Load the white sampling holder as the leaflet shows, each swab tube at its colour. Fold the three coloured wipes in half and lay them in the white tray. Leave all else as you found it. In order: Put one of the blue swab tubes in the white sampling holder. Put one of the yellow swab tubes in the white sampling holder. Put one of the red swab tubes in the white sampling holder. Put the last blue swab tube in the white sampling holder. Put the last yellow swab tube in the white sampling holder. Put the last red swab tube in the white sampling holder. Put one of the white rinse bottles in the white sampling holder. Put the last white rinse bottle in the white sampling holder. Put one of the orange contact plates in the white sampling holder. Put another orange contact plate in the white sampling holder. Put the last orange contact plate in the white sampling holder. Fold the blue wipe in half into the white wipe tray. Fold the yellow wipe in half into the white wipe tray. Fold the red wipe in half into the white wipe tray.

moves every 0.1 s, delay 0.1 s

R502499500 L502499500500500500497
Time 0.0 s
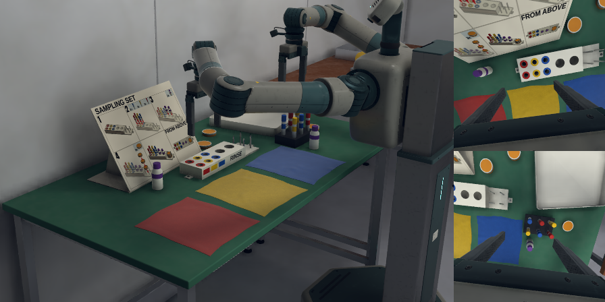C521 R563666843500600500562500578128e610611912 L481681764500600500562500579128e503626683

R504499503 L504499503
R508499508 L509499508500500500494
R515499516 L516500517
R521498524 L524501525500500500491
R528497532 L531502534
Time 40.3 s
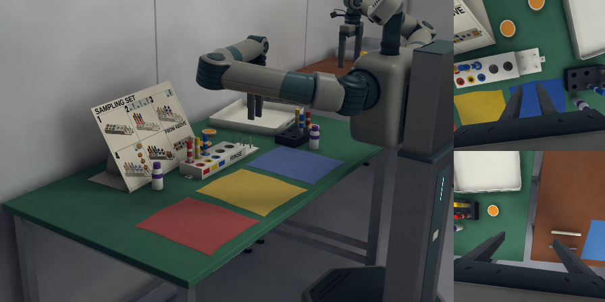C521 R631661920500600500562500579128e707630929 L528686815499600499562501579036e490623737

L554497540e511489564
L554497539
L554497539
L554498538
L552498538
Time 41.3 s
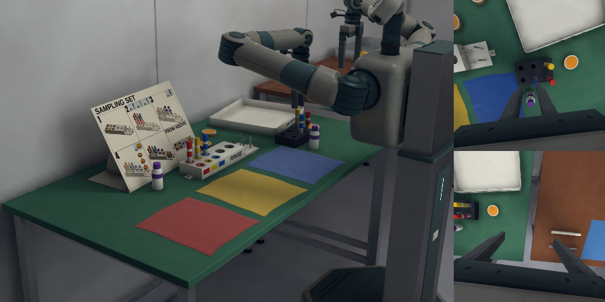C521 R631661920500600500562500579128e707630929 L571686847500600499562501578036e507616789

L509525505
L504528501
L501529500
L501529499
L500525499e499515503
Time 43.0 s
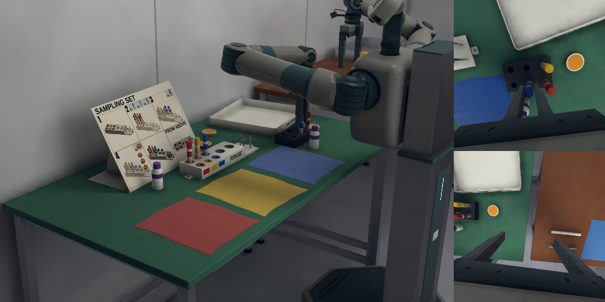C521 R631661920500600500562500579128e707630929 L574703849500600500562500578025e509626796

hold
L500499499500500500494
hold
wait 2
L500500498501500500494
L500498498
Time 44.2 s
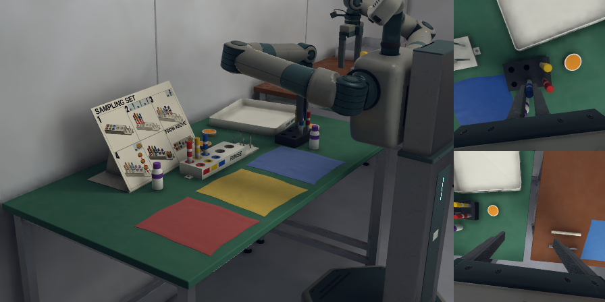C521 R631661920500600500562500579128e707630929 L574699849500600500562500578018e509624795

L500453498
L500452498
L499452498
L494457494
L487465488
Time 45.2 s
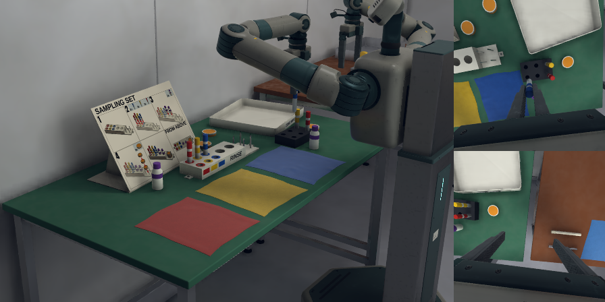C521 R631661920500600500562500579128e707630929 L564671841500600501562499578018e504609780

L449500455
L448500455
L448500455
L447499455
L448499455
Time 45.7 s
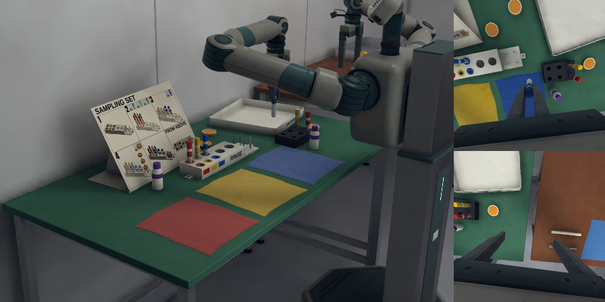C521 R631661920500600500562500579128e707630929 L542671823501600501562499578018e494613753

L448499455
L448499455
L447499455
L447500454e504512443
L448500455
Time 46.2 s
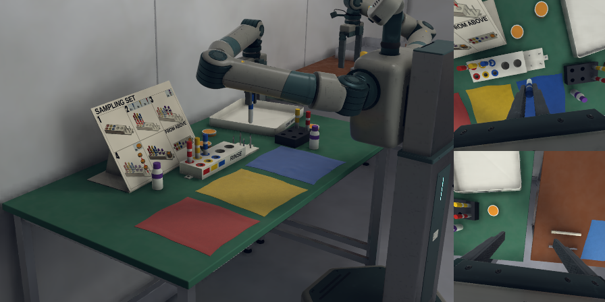C521 R631661920500600500562500579128e707630928 L520671805501600501562499578018e491619726

L449500455
L452499459
L457501463
L465507469
L473516476
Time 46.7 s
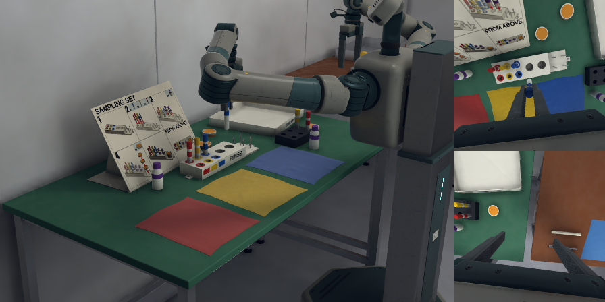C521 R631661920500600500562500579128e707630929 L498671788501600500562499578018e494625705

L483526485
L492534492
L498537497e501513494
Re500498500 L500536499
L501529500
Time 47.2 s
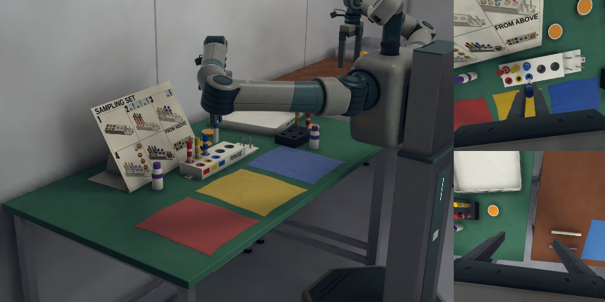C521 R631661920500600500562500579128e707630929 L491682782500600500562500578018e495631698

L501522500
L501513499
hold
hold
hold
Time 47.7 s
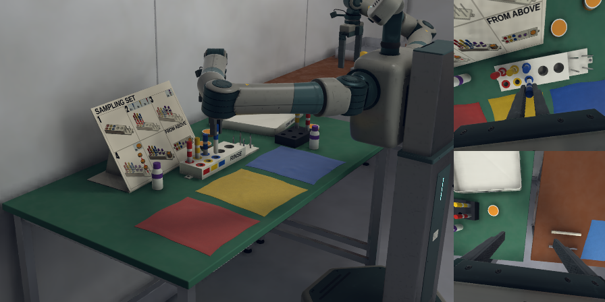C521 R631661920500600500562500579128e707630928 L491691782500600500562500578018e495633697

hold
L501503499
L501507499
L501511499
L500512499
L500514499
L501515499
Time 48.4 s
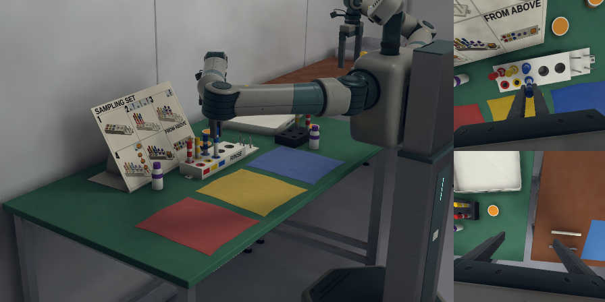C521 R631661920500600500562500579128e707630928 L491694782500600500562500578018e495635697

L501516499
L501515499
L501514499
L501512499
L500508499
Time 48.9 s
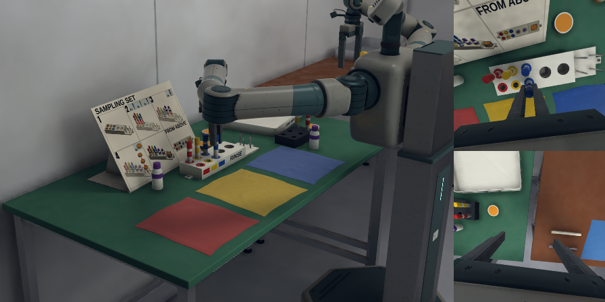C521 R631661920500600500562500579128e707630928 L491701781500600500562500578018e495638696

hold
hold
L501500500500500500518
hold
hold
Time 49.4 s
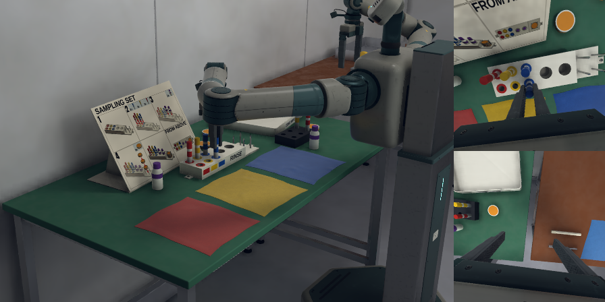C521 R631661920500600500562500579128e707630928 L491703781500600500562500578033e495638696

hold
L501498499
L500494499
L500488499
L500480499
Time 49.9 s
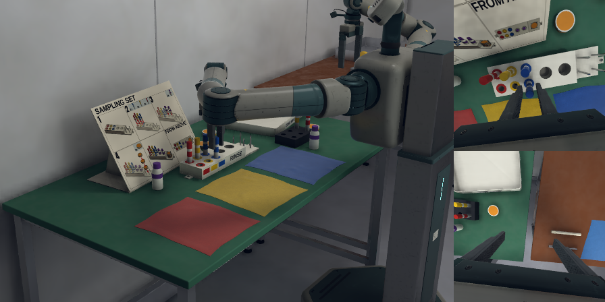C521 R631661920500600500562500579128e707630928 L491703781500600500562500578036e495638696

L501474499
L501470499
L501471500
L501475500
L501482499
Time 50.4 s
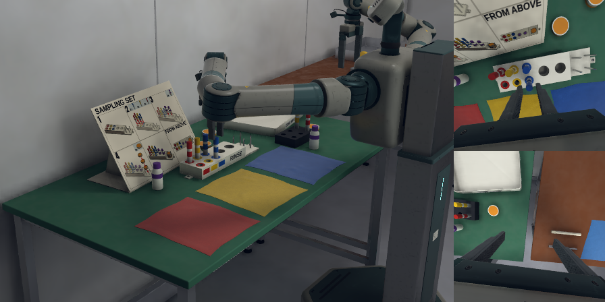C521 R631661920500600500562500579128e707630928 L491693781500600500562500578036e495635697

L500489499
hold
hold
hold
L506499504
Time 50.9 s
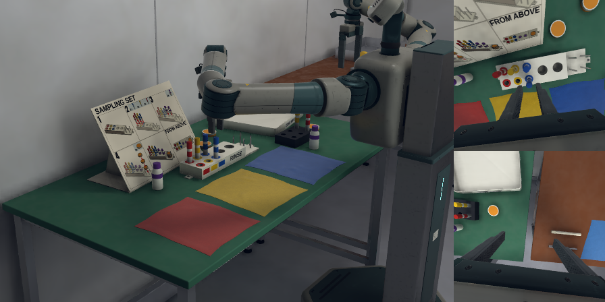C521 R631661920500600500562500579128e707630928 L490688782500600500562500578036e495633697

L512499511
L520499520
L527499528e491493530
L536498537
L543497544
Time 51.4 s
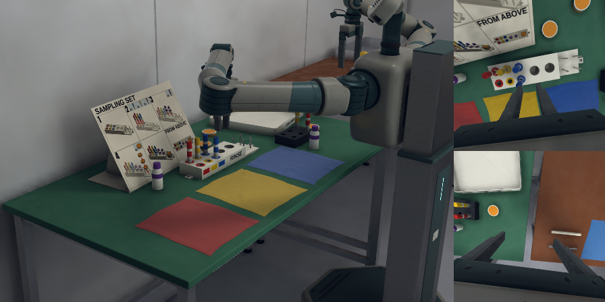C521 R631661920500600500562500579128e707630928 L497688789500600500562500578036e493632703

L547497548
L548498550
L548498550e494491565
L549498550
L549497550
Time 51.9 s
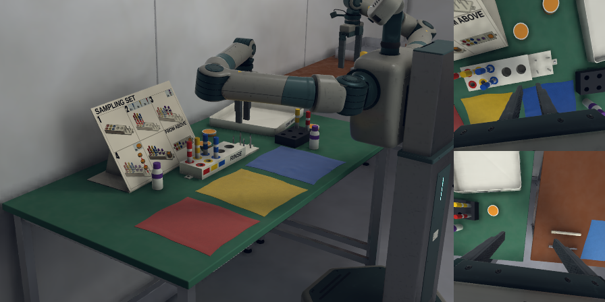C521 R631661920500600500562500579128e707630928 L517687809500600499562501579036e489629727

L549497550
L549497550
L548498550
L548498550
L548498550e521492568
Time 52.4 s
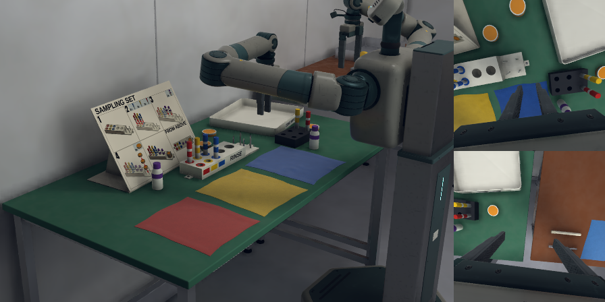C521 R631661920500600500562500579128e707630928 L537686831500600499562501578036e492625756

L549497550501500500500
L548497550
L548497549
L546497548
L542498544
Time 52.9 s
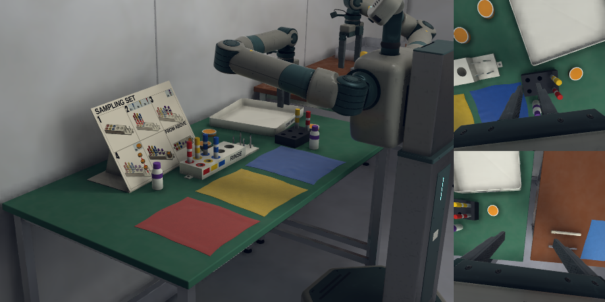C521 R631661920500600500562500579128e707630928 L558686852500600499562501579036e503622784

L537500538
L528507528
L520515519
L511524510
L505528504
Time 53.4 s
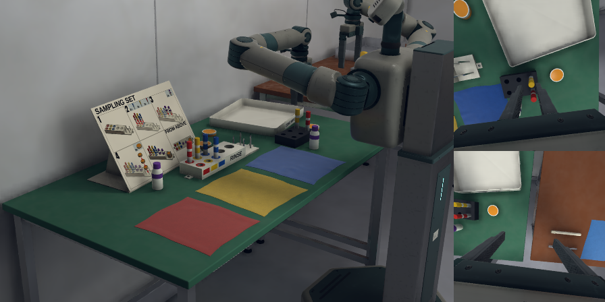C521 R631661920500600500562500579128e707630928 L571688866500600499562501579036e514622802

L501531500
L501530499e499516502
L501526498e499514501
L500520499
L500512498
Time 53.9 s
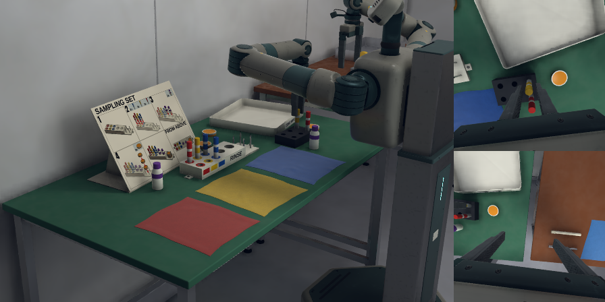C521 R631661920500600500562500579128e707630928 L572701867500600500562500579036e515629804

hold
L500501498
hold
hold
L500499499500500500494
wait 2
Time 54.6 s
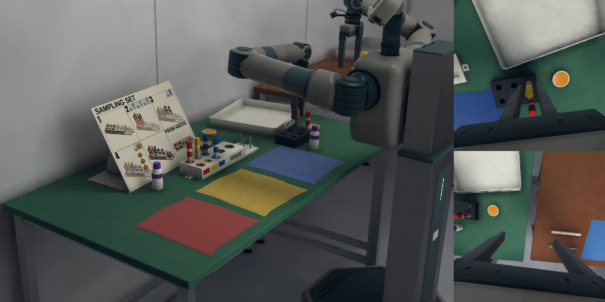C521 R631661920500600500562500579128e707630929 L572703866500600500562500579036e514631804

L501499499500500500494
hold
L501499499500500500494
hold
L500499498500500500494
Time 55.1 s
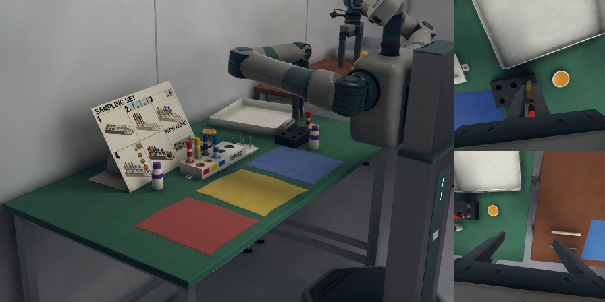C521 R631661920500600500562500579128e707630929 L572703867500600500562500579019e515631804

hold
L500499498500500500494
hold
L500499499
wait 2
L500493499
L500485499
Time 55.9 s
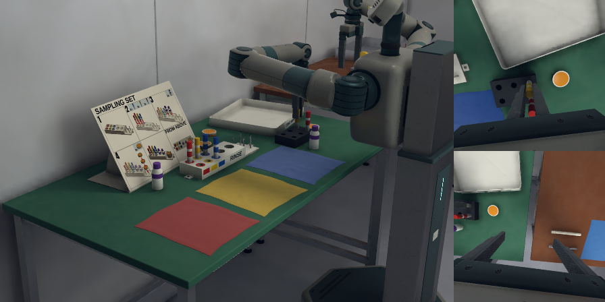C521 R631661920500600500562500579128e707630929 L572703867500600500562500579018e515631804

L500472499
L500463498
L500456499
L501453498
L501452499
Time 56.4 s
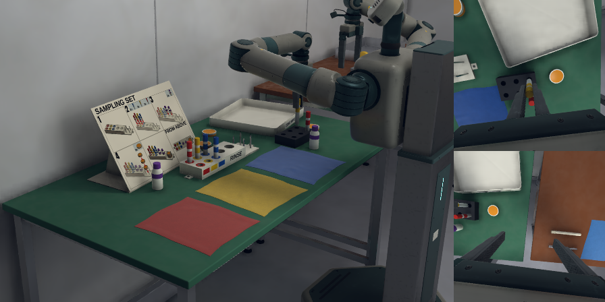C521 R631661920500600500562500579128e707630929 L572690867500600500562500579018e515625803

L500453498
L495457493
L489464486
L481476477
L473487469e479493469
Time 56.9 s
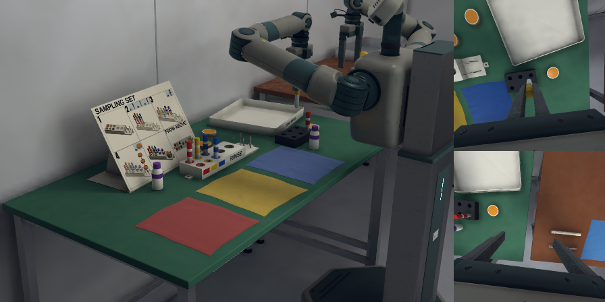C521 R631661920500600500562500579128e707630929 L570673864500600500562500579018e516615801

L466495461
L460498455
L457500450
L455500449
L455499448
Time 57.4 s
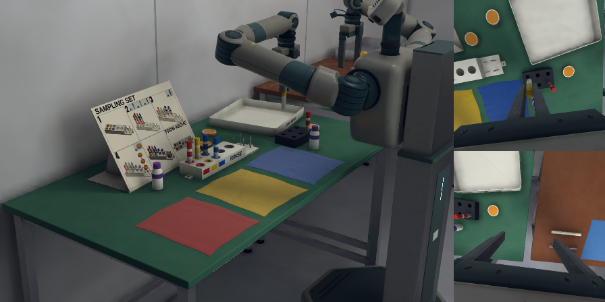C521 R631661920500600500562500579128e707630928 L554671848500600500562500579018e504614783

L455499448
L455499448
L454499448
L454499448
L454499448e490508435
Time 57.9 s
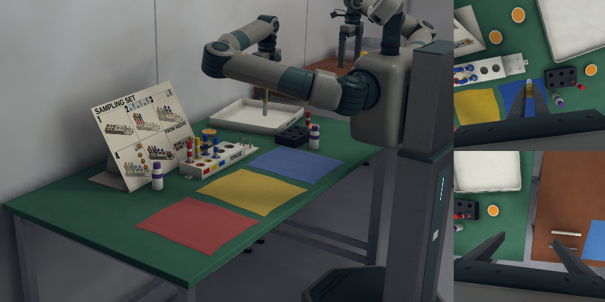C521 R631661920500600500562500579128e707630928 L535671827500600500562500578018e493618757

L455499449
L455499449
L455500448
L454500448
L454499448
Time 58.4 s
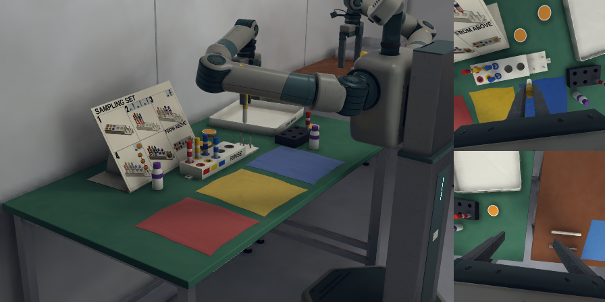C521 R631661920500600500562500579128e707630928 L515671806501600500562500578018e490622729

L455499449
L455499449
L456500449e512508451
L459499453
L463501457500500501500
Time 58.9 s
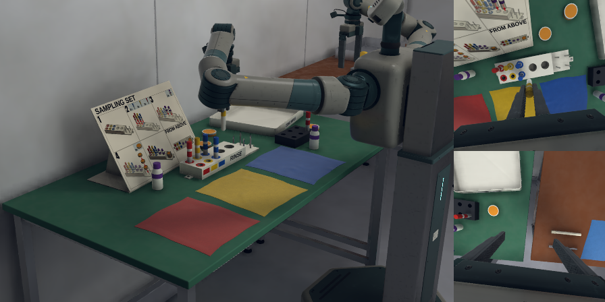C521 R631661920500600500562500579128e707630928 L495671785501600500562500579018e493627705

L470508466
L477517474
L487526484
L494533492
L499536497
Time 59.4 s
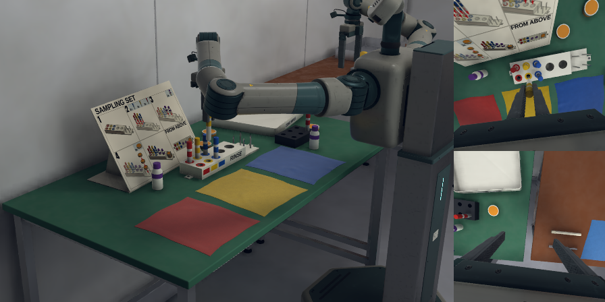C521 R631661920500600500562500579128e707629928 L484677773500600500562500578018e497631692

L500536499
L501530499
L501522499
L501512499
hold
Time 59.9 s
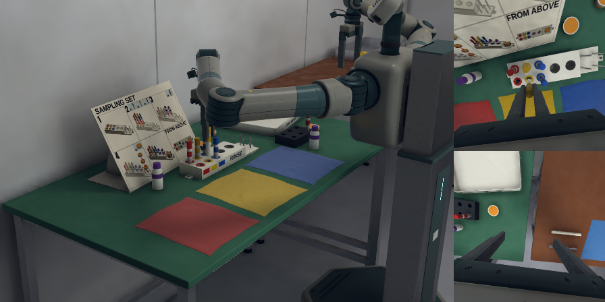C521 R631661920500600500562500579128e707629928 L484690772500600500562500578018e498637690

L501501500
hold
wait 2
L501503499
L501507498
L501510498
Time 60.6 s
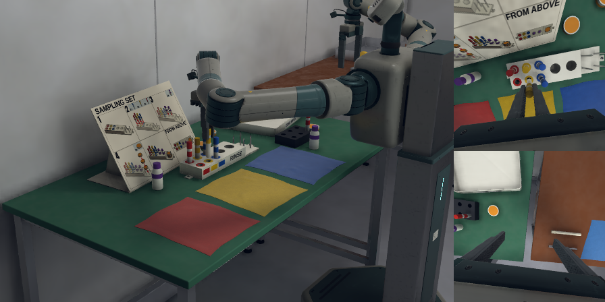C521 R631661920500600500562500579128e707629928 L484691773500600500562500578018e498638690

L501512498
Re498501501 L501513499e500502499
L501515499e500503500
L501516499e500504501
L501516499e500505500
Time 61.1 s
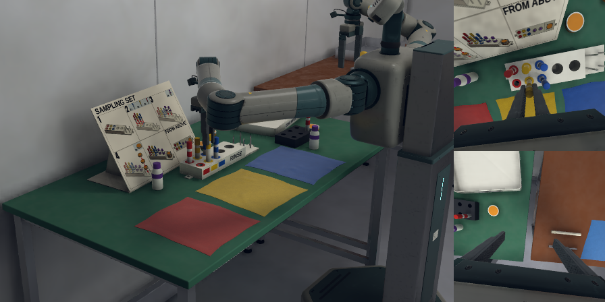C521 R631661920500600500562500579128e707630929 L484697772500600500562500578018e499639689

L500514499
L500512500
L501508499
hold
hold
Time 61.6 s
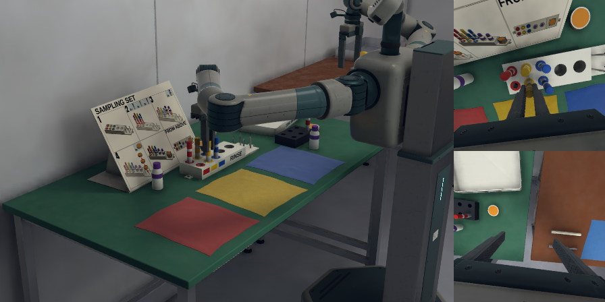C521 R631661920500600500562500579128e707630929 L484703772500600500562500578018e499641689

L501500500500500500518
hold
hold
hold
L500498499
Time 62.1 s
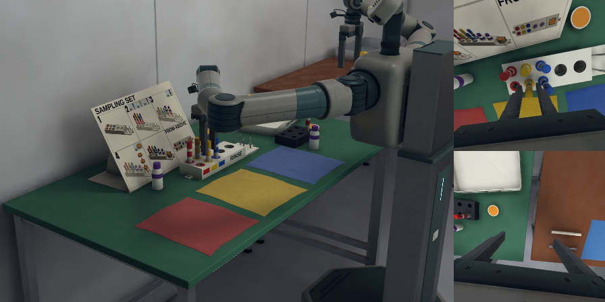C521 R631661920500600500562500579128e707630929 L484703772500600500562500578036e499641689

L500494499
L500488499
L501480499
L501474499
L501470500
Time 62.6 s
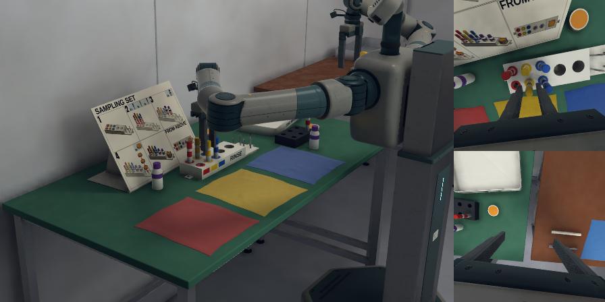C521 R631661920500600500562500579128e707630929 L484700772500600500562500578036e499640689

L501470500
L501475500
L501482499
L501489499
hold
